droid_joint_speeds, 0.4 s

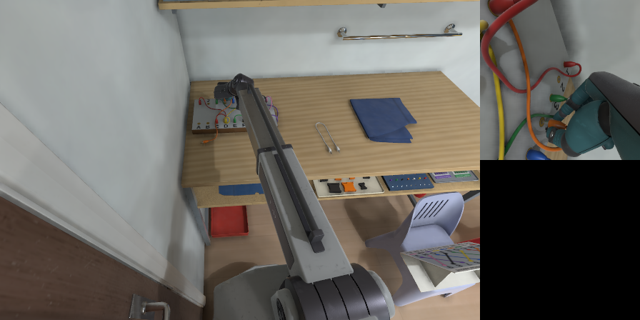R joints -7 84 295 33 -44 -100, 947 166 887, 59 -17 -79, 22 97 -4, 0, tips 15 37 123, 16 60 122, 7 33 76, -8 30 69, -17 31 61. Torso joints 635. Base. Head -5 53. Camera 28 166 1606, 60 -5 -80, -8 -100 0

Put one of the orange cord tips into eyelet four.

[0.00, -0.01, 0.001, 0.01, 0.01, -0.01, 1.00, 0.000, 0.000, 0.000, 0.000, 0.000, 0.000, 0.000, 0.000, 0.000, 0.000, 0.000, 0.000, 0.000, 0.000, 0.000, 0.000, 0.000, 0.000, 0.000, 0.00, 0.00]
